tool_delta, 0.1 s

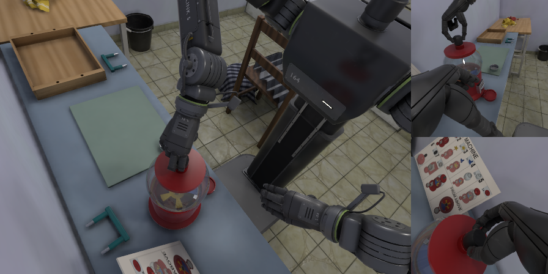R 21 464 269, 1 100 1, -35 1 -94, 25, tips 11 20 104, 20 57 105, 4 58 105, -8 34 50, -18 34 45. L 266 487 211, 12 82 56, 98 0 -22, 81, tips 13 10 103, 18 -89 104, 3 -90 105, -11 -90 102, -24 -88 86. Base. Camera 1528, 13 80 58, 99 -16 0

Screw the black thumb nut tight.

R499502500499501564486t503509498i499497499m501494498r500501498l500500499 L500500500500500500500 B500500500
